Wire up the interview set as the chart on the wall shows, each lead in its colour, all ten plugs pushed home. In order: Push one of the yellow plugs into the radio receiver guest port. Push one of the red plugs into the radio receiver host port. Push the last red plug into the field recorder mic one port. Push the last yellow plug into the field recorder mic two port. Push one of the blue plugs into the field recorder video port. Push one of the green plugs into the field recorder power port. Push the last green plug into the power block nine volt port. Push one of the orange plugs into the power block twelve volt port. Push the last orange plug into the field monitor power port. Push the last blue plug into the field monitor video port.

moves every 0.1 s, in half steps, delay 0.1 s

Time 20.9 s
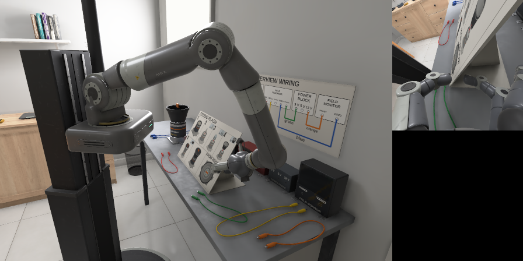C520 R533620454448559562585532542023t500475658i530624657m500522660r470624657e515497400

R524486470500498500500
R525488472499494499500
R534492474497486494500
R548496473491472489500
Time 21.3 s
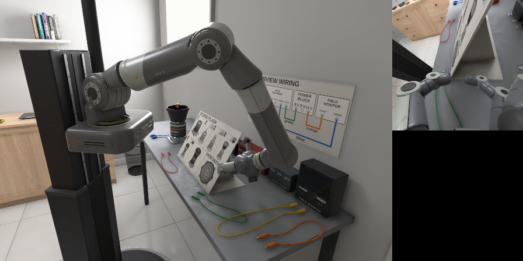C520 R538617448447560560584531544023t500475658i530624657m500522660r470624657e515498400

R559502473488456484500
R567508474488446478500
R570514477487442475500
R571516478489440471500
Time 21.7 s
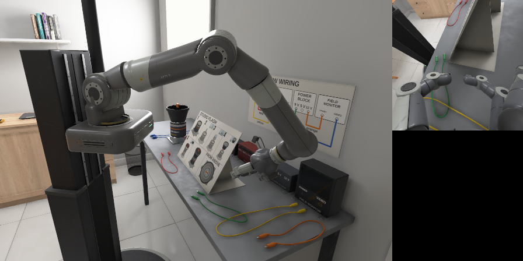C520 R552618441440572535569525569023t500475658i530624657m500522660r470624657e521503412

R571516478493440469500
R572518476494442468500
R577518475497442465500
R577518475500442465500
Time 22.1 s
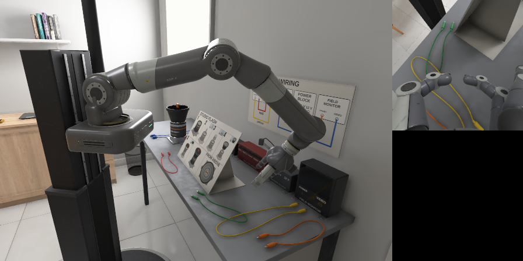C520 R568622435449586505537516592023t500475658i530624657m500522660r470624657e523506421

R579518475505444464500
R581518473508446464500
R582518472512448465500
R582516474515448465500
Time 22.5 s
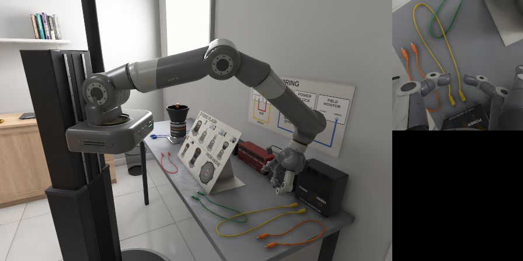C520 R586626429473596493499507600023t500475658i530624657m500522660r470624657e523506419

R575518476517452469500
R566522481516460474500
R552526485513470479500
R533530490509480487500
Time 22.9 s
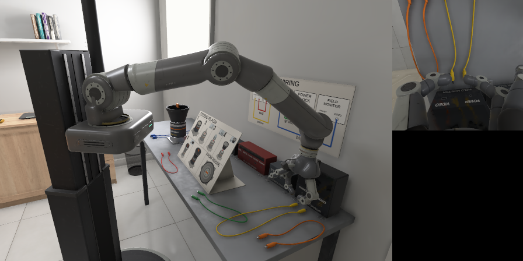C520 R602631424494600500467498594023t500475658i530624657m500522660r470624657e523511412

R517524496507490493500
R507512498
hold
hold
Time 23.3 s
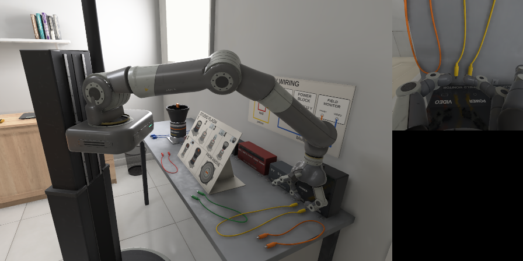C520 R606635423498600503460496592023t500475658i530624657m500522660r470624657e523514410

R497512497500502497500
R493524493
R493532496500502500500
R499534499
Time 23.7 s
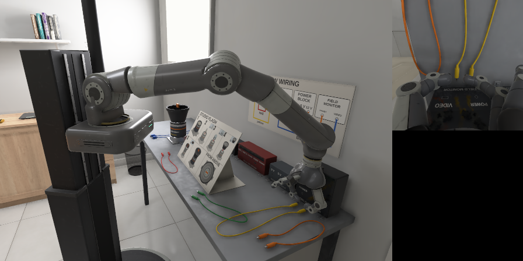C520 R605638422499600503461497592023t500475658i530624657m500522660r470624657e523516409

R500530500
R500520497
R502510491
R505502488
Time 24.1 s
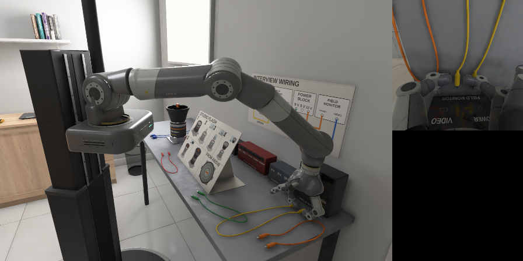C520 R605644422499600503462497592023t500475658i530624657m500522660r470624657e524520410

R505500486
R506502484
R505504483
R505504486
